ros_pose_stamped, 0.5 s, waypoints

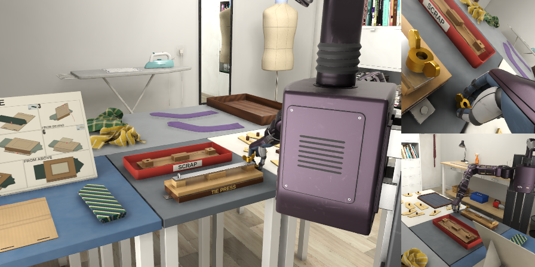R 371 -505 10, 0 0 -100, 95 -30 0, 12, tips 13 26 105, 20 52 106, 6 51 106, -8 34 53, -18 33 49. Base. Camera -64 623 485, 49 -83 -29, -86 -51 0
pose: {position: {x: 0.3715, y: -0.5053, z: 0.0100}, orientation: {x: 0.807, y: 0.590, z: -0.001, w: 0.000}}
gripper: {position: 0.0124}
thumb: {thumb_x: 0.0129, thumb_y: 0.0263, thumb_z: 0.1050}
index: {index_x: 0.0197, index_y: 0.0517, index_z: 0.1058}
middle: {middle_x: 0.0058, middle_y: 0.0508, middle_z: 0.1060}
ring: {ring_x: -0.0081, ring_y: 0.0340, ring_z: 0.0534}
little: {little_x: -0.0177, little_y: 0.0326, little_z: 0.0486}
base: {forward: 0.0000, left: 0.0000, turn_left: 0.000}

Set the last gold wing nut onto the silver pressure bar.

pose: {position: {x: 0.3743, y: -0.5003, z: 0.0902}, orientation: {x: 0.807, y: 0.590, z: 0.000, w: 0.001}}
gripper: {position: 0.0005}
thumb: {thumb_x: 0.0136, thumb_y: 0.0361, thumb_z: 0.1025}
index: {index_x: 0.0190, index_y: 0.0482, index_z: 0.1049}
middle: {middle_x: 0.0055, middle_y: 0.0454, middle_z: 0.1041}
ring: {ring_x: -0.0080, ring_y: 0.0340, ring_z: 0.0507}
little: {little_x: -0.0177, little_y: 0.0326, little_z: 0.0463}
base: {forward: 0.0004, left: -0.0002, turn_left: 0.000}
